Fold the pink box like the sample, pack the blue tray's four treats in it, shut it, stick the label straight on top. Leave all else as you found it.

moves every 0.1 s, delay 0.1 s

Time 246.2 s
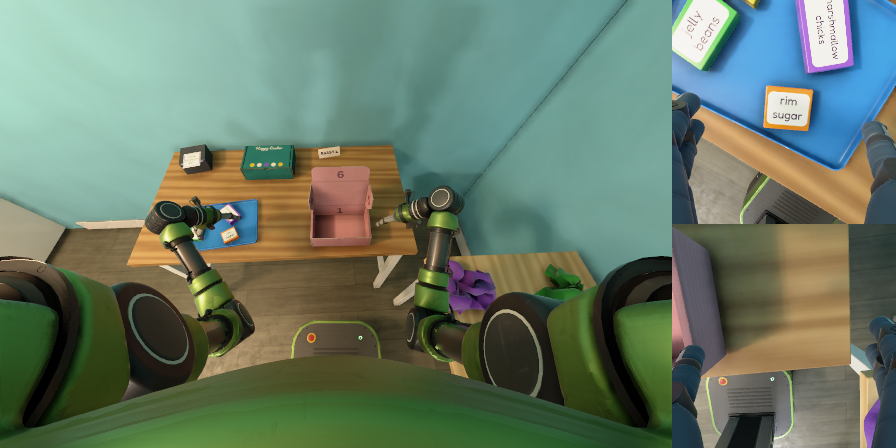C561 R558681353499597524600500503126t500425645i512574647m488574646e558654260 L389687353485596524585500552126t500572646i512429647m488428647e432653263 E500561

L502506500t500498499i500503499
L501506500t500497499i500503499m500503499
L501506500t500496500i500504500m500504500
L501506500t500496500i500504500m500504500
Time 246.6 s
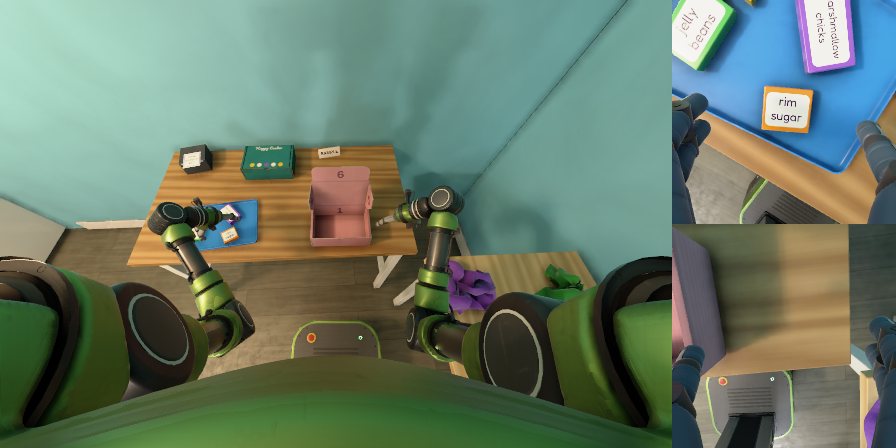C561 R558681353499597524600500503126t500425645i512574647m488574646e558654260 L389689353485596524585500552117t500568646i512434647m488433647e432653262 E500561

L502507500t500495500i500505500m500504500
L502506500m500504500
L501506500t500496500i500505500m500504500
L501506500t500496500i500504500m500504500
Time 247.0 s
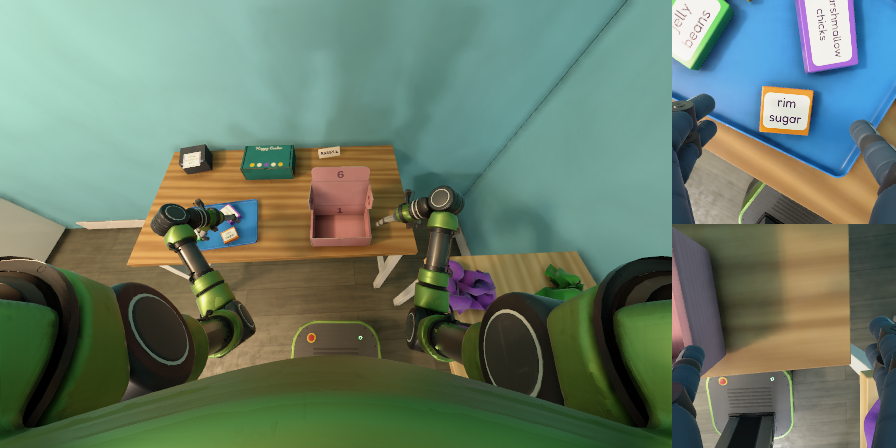C561 R558681353499597524600500503126t500425645i512574647m488574646e558654260 L390691353485596524585500552106t500562646i512439647m488438647e433653262 E500561

L501506500t500496500i500505500m500504500
L502507500t500496500i500504500m500504500
L502506500t500496500i500505500m500504500
L501506499t500496500i500505500m500504500
